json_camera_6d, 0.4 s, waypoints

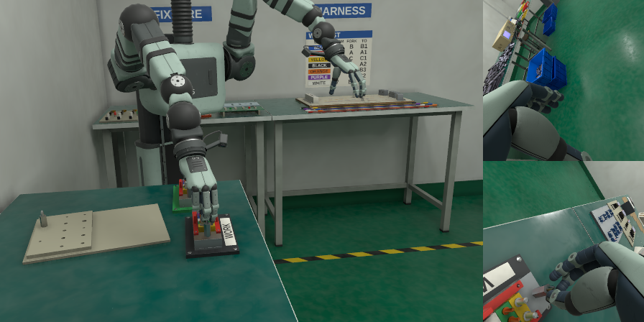R -68 106 871, 2 96 28, 35 25 -90, 6, tips 10 30 104, 20 51 106, 5 45 103, -8 35 48. L 315 -208 1352, 3 96 27, -66 -19 73, 81, tips 13 10 103, 18 -89 104, 3 -89 105, -11 -90 102. Base. Camera 416, -3 -96 -27
{"right": {"position": [-0.068, 0.106, 0.871], "rotation": [0.935, -0.118, 0.334, 0.353, 0.251, -0.901], "gripper": 0.006, "thumb": [0.010, 0.030, 0.104], "index": [0.020, 0.051, 0.106], "middle": [0.005, 0.045, 0.103], "ring": [-0.008, 0.035, 0.048]}, "left": {"position": [0.315, -0.208, 1.352], "rotation": [-0.753, 0.199, -0.627, -0.657, -0.191, 0.729], "gripper": 0.081, "thumb": [0.013, 0.010, 0.103], "index": [0.018, -0.089, 0.104], "middle": [0.003, -0.089, 0.105], "ring": [-0.011, -0.090, 0.102]}, "base": [0.000, 0.000, 0.000]}

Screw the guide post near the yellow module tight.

{"right": {"position": [-0.067, 0.110, 0.872], "rotation": [0.274, -0.273, 0.922, 0.961, 0.056, -0.269], "gripper": 0.014, "thumb": [0.012, 0.026, 0.104], "index": [0.020, 0.053, 0.106], "middle": [0.006, 0.053, 0.105], "ring": [-0.008, 0.034, 0.055]}, "left": {"position": [0.315, -0.207, 1.351], "rotation": [-0.753, 0.199, -0.627, -0.658, -0.191, 0.729], "gripper": 0.081, "thumb": [0.013, 0.010, 0.103], "index": [0.018, -0.089, 0.104], "middle": [0.003, -0.089, 0.105], "ring": [-0.011, -0.090, 0.102]}, "base": [0.000, 0.000, -0.001]}
